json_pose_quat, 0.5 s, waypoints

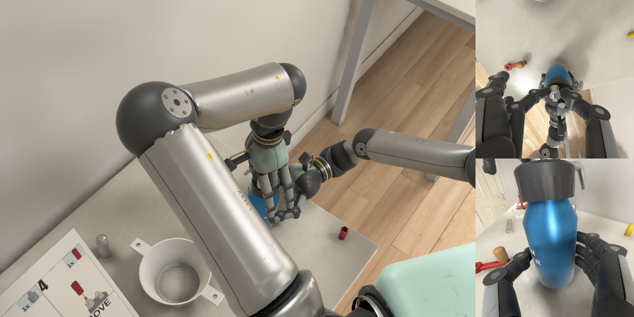R 529 125 53, -29 95 -9, 96 29 0, 62, tips 0 -42 144, 23 38 146, 0 38 146, -23 38 146. L 512 148 181, 0 0 -100, 98 21 0, 13, tips 0 18 144, 23 -78 145, 0 -13 146, -23 -78 145. Base. Camera -87 417 1139, 56 -20 -80, -28 -96 4
{"right": {"position": [0.529, 0.125, 0.053], "rotation": [0.542, -0.440, -0.594, -0.399], "gripper": 0.062, "thumb": [0.000, -0.042, 0.144], "index": [0.023, 0.038, 0.146], "middle": [0.000, 0.038, 0.146], "ring": [-0.023, 0.038, 0.146]}, "left": {"position": [0.512, 0.148, 0.181], "rotation": [0.001, 0.628, 0.778, -0.001], "gripper": 0.013, "thumb": [0.000, 0.018, 0.144], "index": [0.023, -0.078, 0.145], "middle": [0.000, -0.013, 0.146], "ring": [-0.023, -0.078, 0.145]}, "base": [0.000, 0.000, 0.000]}

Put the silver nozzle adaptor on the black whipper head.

{"right": {"rotation": [0.542, -0.441, -0.594, -0.398], "gripper": 0.048, "thumb": [0.000, -0.008, 0.135], "index": [0.023, 0.019, 0.143], "middle": [0.000, 0.019, 0.143], "ring": [-0.023, 0.019, 0.143]}, "left": {"position": [0.514, 0.148, 0.179], "rotation": [0.002, 0.943, 0.334, -0.002], "gripper": 0.001, "thumb": [0.000, 0.003, 0.138], "index": [0.023, -0.079, 0.145], "middle": [0.000, 0.008, 0.136]}}
